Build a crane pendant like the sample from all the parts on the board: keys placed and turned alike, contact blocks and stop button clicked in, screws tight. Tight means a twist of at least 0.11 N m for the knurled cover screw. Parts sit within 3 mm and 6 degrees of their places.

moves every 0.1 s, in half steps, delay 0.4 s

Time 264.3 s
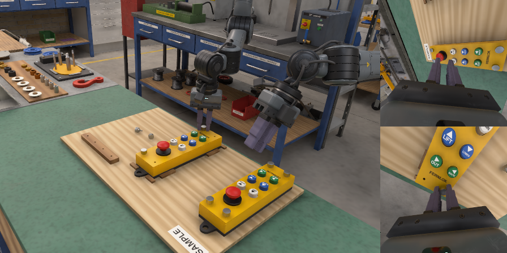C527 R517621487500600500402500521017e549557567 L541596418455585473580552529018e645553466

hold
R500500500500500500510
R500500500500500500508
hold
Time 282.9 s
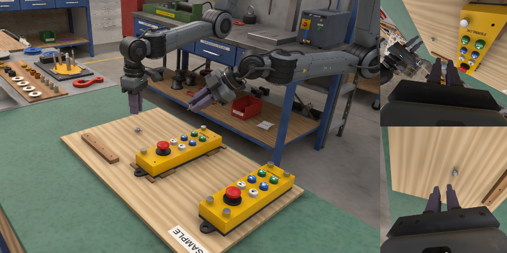C527 R459619509502600499467500406018e527552567 L506599479428569508539550423016e633559494

L517510494544436489500e500498507
L518512497544436484500e494502499
L519514500544436477500e484506488
R500500500 L519514500543434474500e472508488
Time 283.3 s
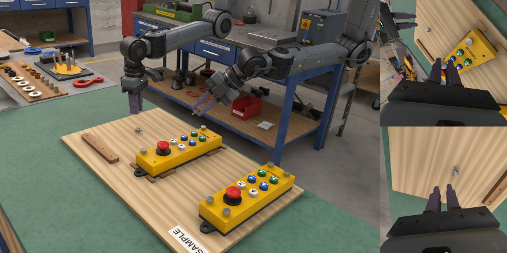C527 R459619509502600499467500406018e527552567 L509602478433574500571565472016e631556510

L518512497540432475500e465508489
L519512500537430473500e462512470
L521514501535428472500e459518443
L520514498530428473500
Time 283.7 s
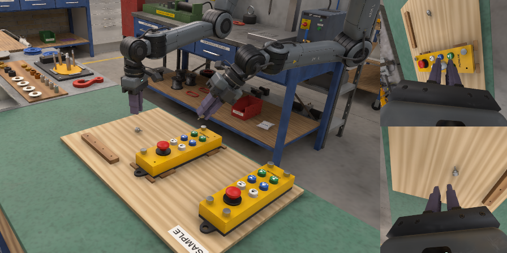C527 R459619509502600499467500406018e527552567 L514605478444583496578554532016e629556511

L520512498523426472500
L520512498520426470500
L521512496517424471500e450500380
L521512496512426472500e464492400
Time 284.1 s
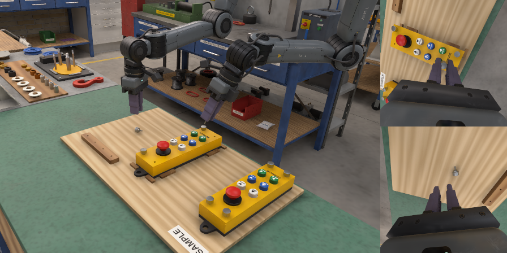C527 R459619509502600499467500406018e527552567 L518608478464593497553523582016e621558505

L522514494507430472500e468490428
L514522496504452481500e480496479
L504532498502480492500e494504526
L503530502
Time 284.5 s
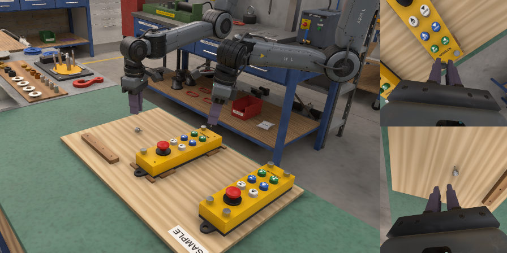C527 R459619509502600499467500406018e527552567 L522610478485599499500501600016e611561482

L503516499
hold
L498500499500500500500
hold
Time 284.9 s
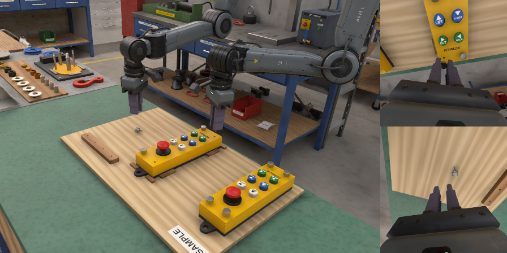C527 R459619509502600499467500406018e527552567 L525615477500600500465500594016e606560477

hold
hold
hold
hold
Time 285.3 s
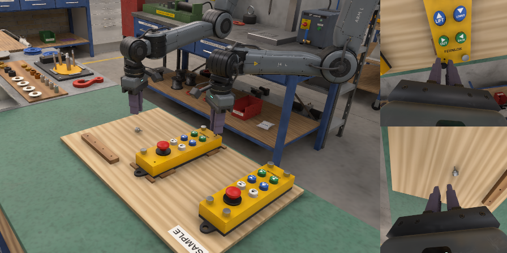C527 R459619509502600499467500406018e527552567 L525618477500600500464500593016e606560479

R510504483 L498500499
R522510462 L497502498
R531514444 L497504498
R533516440500502500500 L500504500
R524522459 L500506500
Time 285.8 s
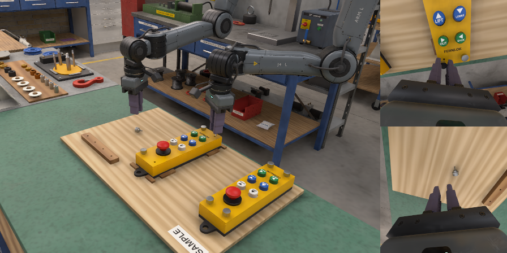C527 R459620508502600499467500406018e527552567 L525618477500600500465500593016e606560479

R510524483 L501508498
R502516497 L502508501
L502506501
L500504500
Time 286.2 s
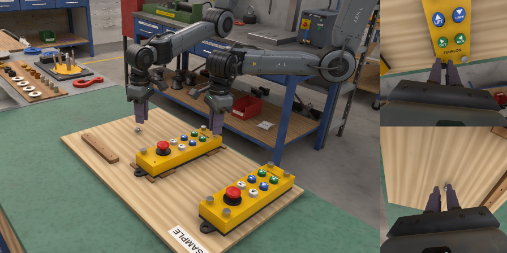C527 R466623497502600500466500406018e527550561 L525618477500600500465500594016e606560480

hold
hold
hold
hold
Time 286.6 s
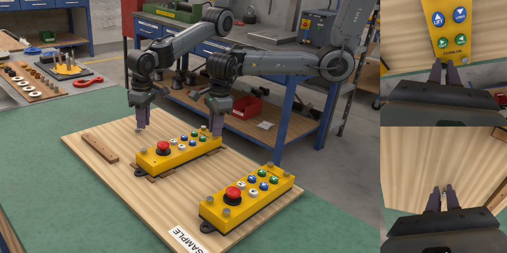C527 R467626496502600500466500406018e526549559 L525620477500600500465500594016e606560482

R502514501 L502506501
R502530501 L502510501500508500500
R502530501 L502508501500548500500
R502522501500502500482 L503506499498594499500
R500512500 L503506499498614499500
R501504498 L503506499500616500500
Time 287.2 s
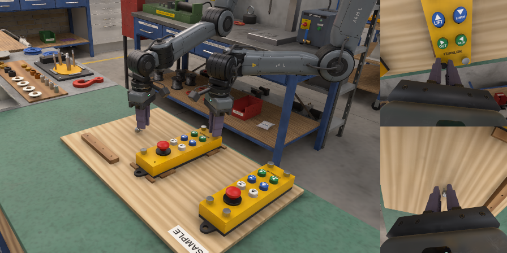C527 R467628496502600499466500406018e526549559 L525620477500600500465500594016e606560484

L501506498500618500500
R502500501 L501506498498618499500
L502506497498616499500
L502506497500616500500
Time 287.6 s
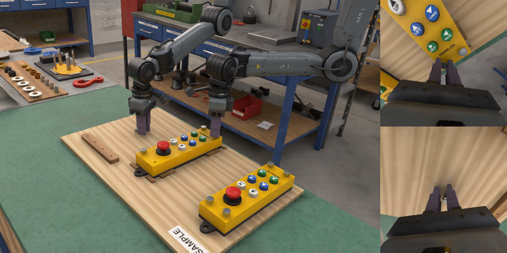C527 R467632496502600500465500406018e525548558 L525620477500600500523500597016e609560483

L500506496500618500500
R500496500 L499506497500618500500
R498478499 L499506497500618500500
R498458499 L498506496497618501500
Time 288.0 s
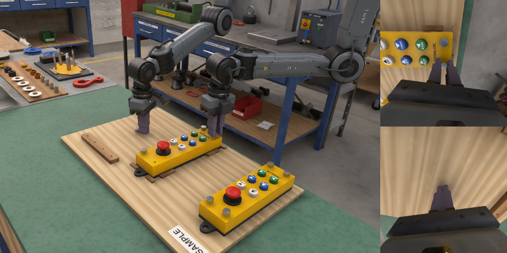C527 R467632496502600500465500406002e525548558 L525621477500600500590500543016e613561484

R498454499 L498506496499618502500
R497462501 L497506498500616500500
R497478501 L497506498498616499500
L497506498499618502500
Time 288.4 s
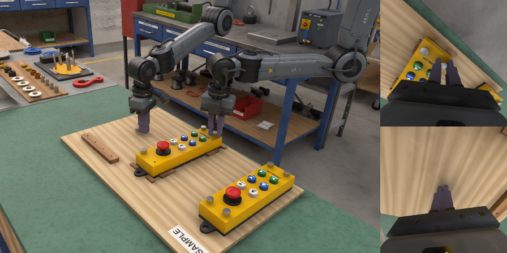C527 R467630496502600499465500406002e526549559 L525621477500600500590500456016e615561486

L497506498499618502500
L496506500500618500500
L497506501500618500500
L497506501499616502500e472498488
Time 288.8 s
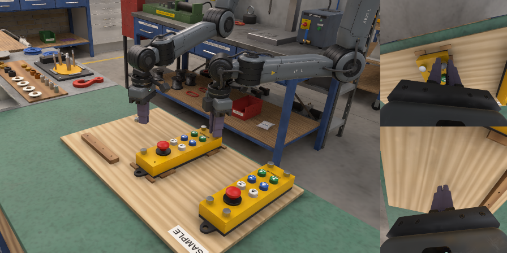C527 R467622496502600499465500406002e527550560 L525621477501600500522500403016e614561486

L497506501500616500500
L497506501500618500500
L499506502500618500500e487496483
L500506500500618500500e496498486
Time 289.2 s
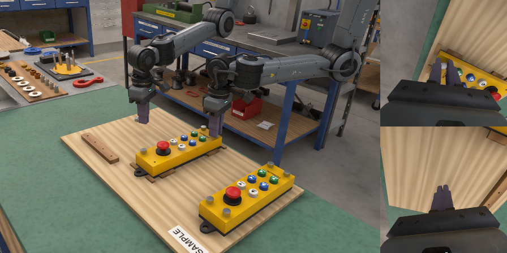C527 R467622496502600499465500406002e527550560 L525621477500600500429500429016e609561486

L502506501500618500500e502500489
L502506501500618500500e502502492
L502506501500618500500e502500492
L503506499500616500500e505500491
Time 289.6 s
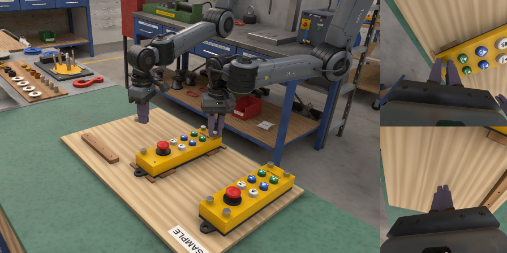C527 R467622496502600500465500406002e527550560 L525621477500600500400500499016e605560485

L503506499500618500500e505500491
L503506499500610500500e502500492
L503506499500568500500
L504506498500524500500
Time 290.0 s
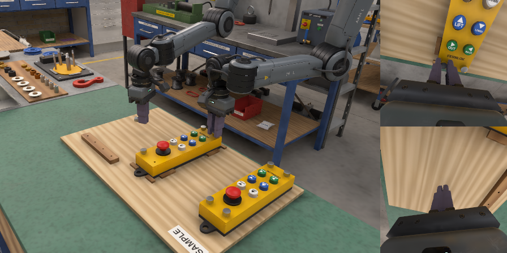C527 R467622496502600499465500406002e527550560 L525621477500600500437500578016e604560485

hold
hold
L504506498498500499510
L504506498498500499508
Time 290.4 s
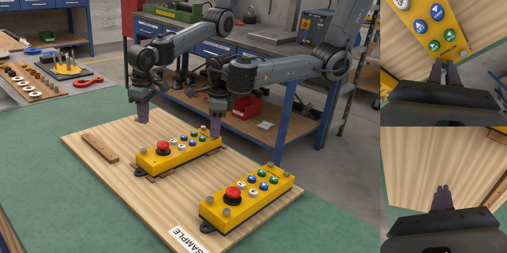C527 R467622496502600500465500406002e527550560 L524621477500600500505500600016e604560485

hold
hold
hold
hold
L499500502500474500500
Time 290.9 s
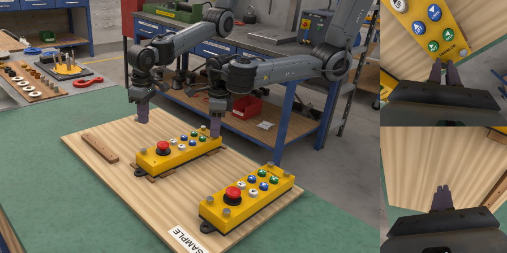C527 R467622496502600500465500406002e527550560 L525621477500600500507500600017e604560484

L500500500500426500500
R500500500 L500500500500394500500
L500500500500386500500
L500500500499386502500
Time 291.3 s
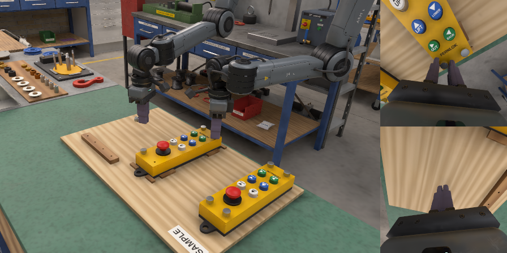C527 R467622496502600500465500406002e527550560 L525621477500600500507500600024e604560483

L500498500499384502500
L500500500500384500500
L500500500500384500500
L500500500499386502500
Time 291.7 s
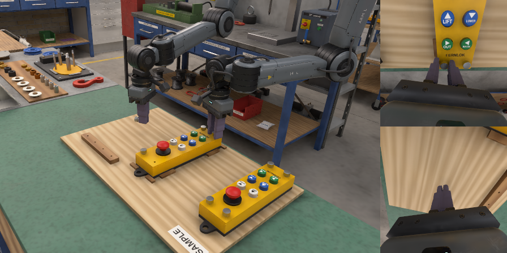C527 R467622496502600500465500406002e527550560 L525622477501600500440500580024e608560485

L500500500499386502500
L500500500500384500500
L500500500500384500500
L500500500500386500500
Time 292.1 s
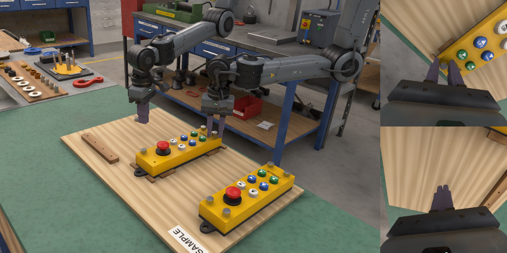C527 R467622496502600500465500406002e527550560 L525621477500600500400500503024e613561486

L500500500500386500500
L498498499500386500500
L498498499500384500500
L500500500498384499500
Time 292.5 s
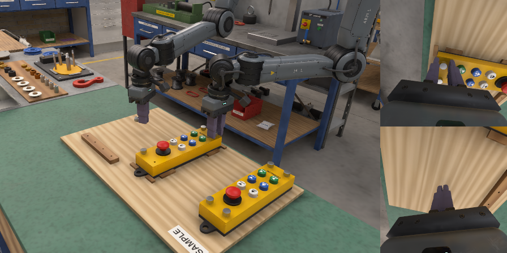C527 R467622496502600500465500406002e527550560 L525621477500600500435500424024e615561486

L502502501498384499500
L500500500500384500500e479500497
L498500499500386500500
L499500502500386500500
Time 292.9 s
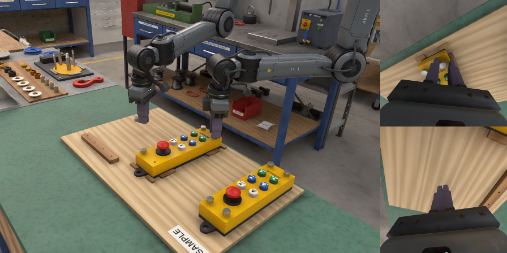C527 R467622496502600500465500406002e527550560 L525621477500600500530500405024e614561484

L500500500500384500500
L500500500500386500500
L500500500500386500500
L500498500500384500500e488498497
